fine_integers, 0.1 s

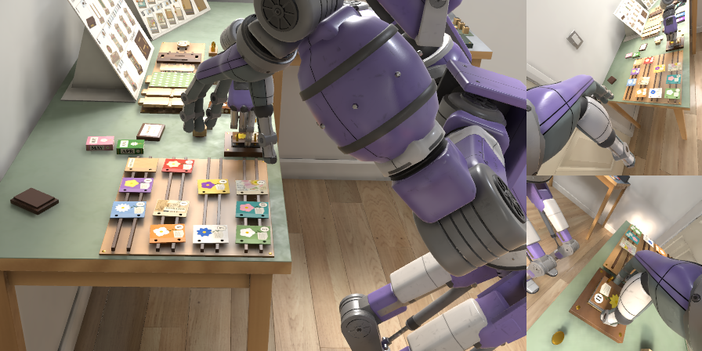R 402 -273 26, 0 2 -100, -8 100 2, 34, tips 15 14 124, 15 81 125, 6 44 68, -10 42 61. L 421 340 323, 0 -1 -100, -67 75 0, 96, tips 15 12 123, 21 -106 124, 4 -106 125, -13 -107 122. Base. Camera 417 1060 676, -4 -87 -49, -100 2 4
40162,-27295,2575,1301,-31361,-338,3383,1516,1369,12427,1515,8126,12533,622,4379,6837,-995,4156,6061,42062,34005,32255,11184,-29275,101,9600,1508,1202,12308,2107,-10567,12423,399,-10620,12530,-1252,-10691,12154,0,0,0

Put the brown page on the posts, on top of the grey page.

40156,-27285,2489,1303,-31372,-332,3173,1515,1469,12427,1515,8026,12533,622,4376,6816,-994,4155,6070,42057,34012,32252,11185,-29274,100,9600,1508,1202,12308,2107,-10566,12423,399,-10620,12530,-1252,-10691,12154,-5,-11,0
